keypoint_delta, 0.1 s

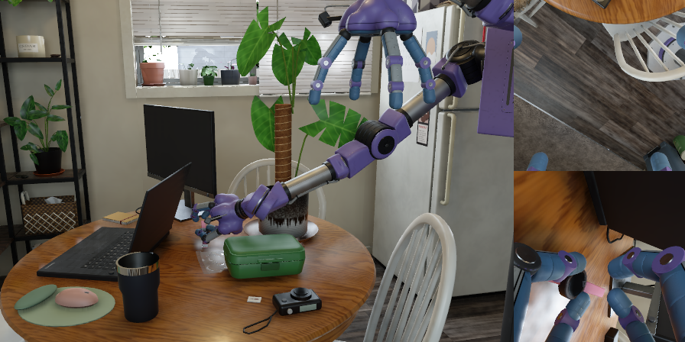R -180 478 1369, -72 42 55, 22 -62 75, 39, tips 0 -33 178, 26 0 175, 0 26 175, -32 3 178. L 216 47 842, -1 100 0, -9 0 100, 195, tips 0 110 179, 110 0 179, 0 -110 179, -110 0 179. Camera 1299, 0 22 98, 100 1 0

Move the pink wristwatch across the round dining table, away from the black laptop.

R498486497504489517500507493t500505498i499500500m500501500r508492497 L500500500
